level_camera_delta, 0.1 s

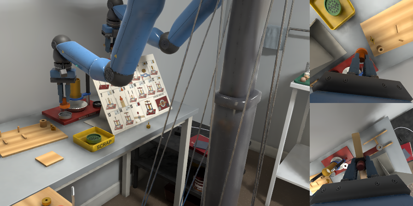R -201 313 1495, -11 98 18, 85 0 53, 27. L -348 460 1168, 0 100 -1, -99 -1 -11, 17. Base. Camera 595, 2 37 93, 100 -6 0

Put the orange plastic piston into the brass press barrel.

R500498499500500500473 L501466542500500500483 B500500500
